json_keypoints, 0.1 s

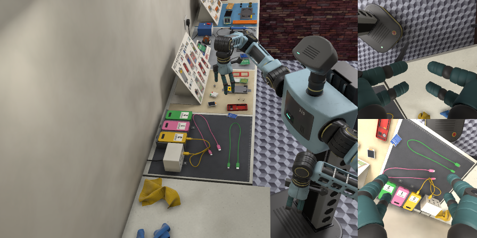R 313 -318 330, 0 0 -100, 0 100 0, 94, tips 19 -55 131, 19 56 132, -19 56 132, -19 -56 132. L 313 317 201, 0 0 -100, 70 71 0, 26, tips 19 21 109, 19 -21 109, -19 -21 109, -19 21 109. Base. Camera 844 914 1321, -17 -73 -66, -94 31 -11
{"right": {"points": [313.6, -318.0, 449.6, 313.1, -375.2, 329.6, 313.1, -260.8, 329.6], "thumb": [18.6, -54.9, 131.4], "index": [18.6, 55.6, 131.6], "middle": [-18.6, 55.6, 131.6], "ring": [-18.6, -55.7, 131.6]}, "left": {"points": [312.0, 317.6, 320.6, 328.6, 333.6, 200.7, 296.5, 301.2, 200.6], "thumb": [18.6, 21.1, 109.0], "index": [18.6, -20.7, 109.1], "middle": [-18.6, -20.7, 108.9], "ring": [-18.6, 20.9, 109.1]}, "base": [0.0, 0.0, 0.000]}

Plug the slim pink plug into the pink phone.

{"right": {"points": [313.8, -317.6, 449.8, 313.5, -365.5, 329.7, 313.4, -269.4, 329.8], "thumb": [18.6, -44.1, 129.4], "index": [18.6, 45.3, 130.6], "middle": [-18.6, 45.3, 130.6], "ring": [-18.6, -45.3, 130.6]}, "left": {"points": [311.9, 317.5, 320.7, 328.4, 333.4, 200.8, 296.4, 301.1, 200.7], "thumb": [18.6, 20.8, 108.9], "index": [18.6, -20.2, 108.9], "middle": [-18.6, -20.3, 108.6], "ring": [-18.6, 20.5, 109.1]}, "base": [0.0, 0.1, 0.001]}
